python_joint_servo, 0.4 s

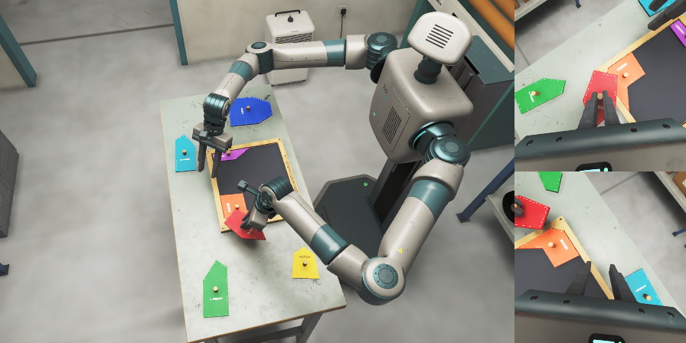R joints 81 21 -73 82 -104 80 9, 748 -30 87, 24 28 -93, 75 -66 0, 44. L joints 86 46 -82 109 -103 78 36, 660 201 90, 32 -17 -93, -46 -89 1, 13. Torso joints 630. Base. Camera 758 757 1231, -13 -54 -83, -97 22 1
right.servo_j([1.410, 0.373, -1.282, 1.425, -1.819, 1.394, 0.165])
right.gripper.move(0.044)
left.servo_j([1.494, 0.808, -1.438, 1.902, -1.806, 1.356, 0.627])
left.gripper.move(0.013)
torso.move(0.630)
base.move(0.000, 0.000, 0.000)

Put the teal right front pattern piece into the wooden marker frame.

right.servo_j([1.415, 0.403, -1.295, 1.445, -1.933, 1.427, 0.515])
left.servo_j([1.507, 0.586, -1.457, 1.906, -1.938, 1.514, 1.177])
left.gripper.move(0.000)
